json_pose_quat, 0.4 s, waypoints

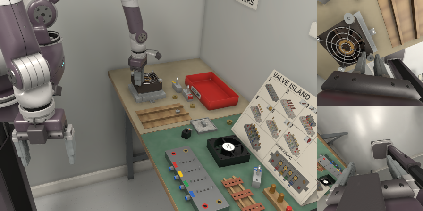R 217 -343 300, 0 0 -100, -100 -6 0, 94. L 392 388 106, 1 0 -100, -29 -96 -1, 26. Base. Camera 455 -880 799, 2 84 -55, 100 -1 2
{"right": {"position": [0.217, -0.343, 0.300], "rotation": [0.001, -0.729, 0.684, -0.002], "gripper": 0.094}, "left": {"position": [0.392, 0.388, 0.106], "rotation": [0.003, -0.990, 0.144, -0.004], "gripper": 0.026}, "base": [0.000, 0.000, 0.000]}

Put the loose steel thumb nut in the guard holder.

{"right": {"position": [0.218, -0.343, 0.299], "rotation": [0.000, -0.730, 0.684, -0.002]}, "left": {"position": [0.392, 0.387, 0.105], "rotation": [0.002, -0.812, 0.584, -0.001]}}
